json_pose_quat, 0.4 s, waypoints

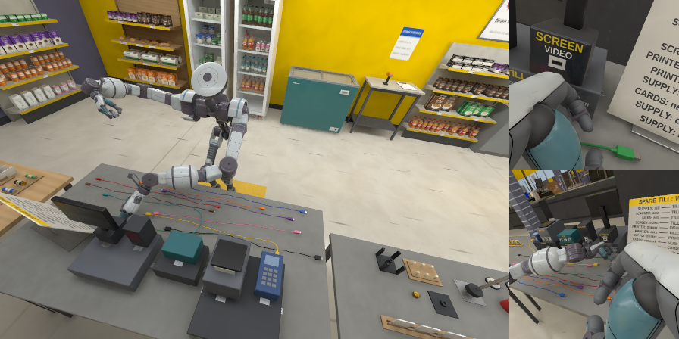R 445 -520 344, -21 74 -65, 96 26 -1, 8, tips 24 38 133, 26 78 136, 9 55 93. L 958 -243 42, 28 -66 -70, -92 -40 0, 15, tips 24 -33 133, 26 -83 136, 8 -54 92. Base. Camera 1443 536 1013, -74 -10 -67, -20 98 9
{"right": {"position": [0.445, -0.520, 0.344], "rotation": [0.336, -0.551, -0.721, -0.253], "gripper": 0.008, "thumb": [0.024, 0.038, 0.133], "index": [0.026, 0.078, 0.136], "middle": [0.009, 0.055, 0.093]}, "left": {"position": [0.958, -0.243, 0.042], "rotation": [0.215, 0.770, -0.505, 0.326], "gripper": 0.015, "thumb": [0.024, -0.033, 0.133], "index": [0.026, -0.083, 0.136], "middle": [0.008, -0.054, 0.092]}, "base": [0.000, 0.000, 0.000]}

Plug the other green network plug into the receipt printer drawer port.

{"left": {"position": [0.973, -0.288, 0.024]}}
